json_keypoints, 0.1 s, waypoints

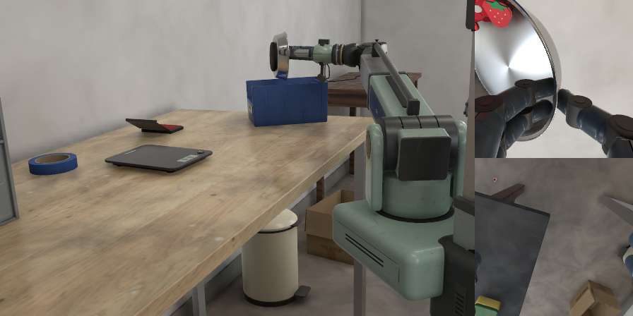R 409 -338 930, 8 -4 -100, 42 91 0, 126, tips 0 -75 146, 12 74 147, -12 74 147. L 744 145 1100, 64 77 5, -77 64 10, 0, tips 0 8 145, 12 -4 145, -12 -8 146. Camera -823 786 1238, 92 -28 -26, -30 -95 -5
{"right": {"points": [399.2, -333.0, 1050.0, 378.1, -404.0, 930.6, 439.3, -271.3, 930.3], "thumb": [0.0, -74.9, 145.6], "index": [11.5, 73.6, 146.7], "middle": [-11.5, 73.6, 146.7]}, "left": {"points": [667.5, 52.8, 1094.1, 736.8, 151.0, 1101.4, 752.1, 138.3, 1099.5], "thumb": [0.0, 7.9, 144.5], "index": [11.5, -4.4, 144.8], "middle": [-11.5, -7.9, 146.5]}}

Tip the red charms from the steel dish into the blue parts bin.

{"right": {"points": [399.0, -333.2, 1049.9, 378.5, -403.7, 930.2, 439.3, -270.8, 930.7]}, "left": {"points": [670.3, 35.5, 1058.6, 729.6, 131.1, 1101.6, 746.7, 119.7, 1098.2], "thumb": [0.0, -20.9, 127.6], "index": [11.5, 18.8, 131.8], "middle": [-11.5, 20.9, 128.5]}}
